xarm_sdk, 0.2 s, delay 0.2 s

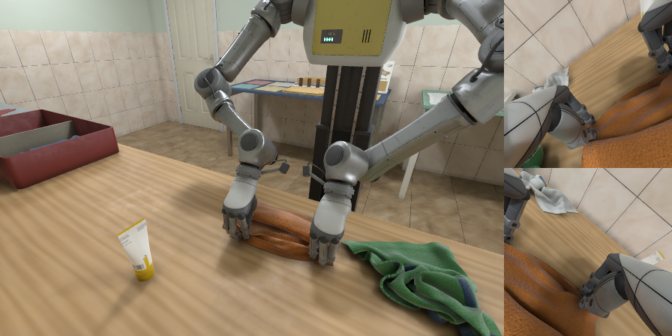R 616 -87 19, 1 0 -100, 100 9 1, 2, tips 16 36 135, 26 53 135, 6 55 136, -12 52 132. L 591 103 18, 1 0 -100, -100 -9 -1, 0, tips 17 -39 134, 26 -53 135, 3 -53 135, -11 -51 131. Base. Camera 1045 192 473, -77 -45 -45, -50 86 -1
right.set_servo_cartesian([615.6, -87.1, 19.4, 179.4, 0.3, 95.2])
right.set_gripper_position(18)
right.move_thumb(16.0, 35.5, 135.2)
right.move_index(25.8, 52.7, 135.3)
right.move_middle(5.7, 55.2, 136.5)
right.move_ring(-11.6, 52.5, 132.0)
left.set_servo_cartesian([590.9, 103.2, 18.4, -179.4, -0.2, -85.0])
left.set_gripper_position(0)
left.move_thumb(16.6, -39.1, 134.4)
left.move_index(26.2, -53.0, 135.4)
left.move_middle(3.0, -53.2, 135.0)
left.move_ring(-11.1, -50.8, 131.4)
base.move(0.0, 0.0, 0.0)

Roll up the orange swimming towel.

right.set_servo_cartesian([616.1, -88.2, 31.4, 179.5, 0.2, 95.1])
right.set_gripper_position(0)
right.move_thumb(23.0, 83.5, 110.2)
right.move_index(18.1, 29.0, 122.0)
right.move_middle(5.3, 39.5, 127.9)
right.move_ring(-11.6, 52.3, 131.6)
left.set_servo_cartesian([593.0, 104.0, 31.6, -179.4, -0.1, -84.9])
left.move_thumb(22.5, -81.9, 111.3)
left.move_index(17.4, -28.5, 121.9)
left.move_middle(5.5, -41.5, 128.1)
left.move_ring(-11.0, -51.6, 131.7)
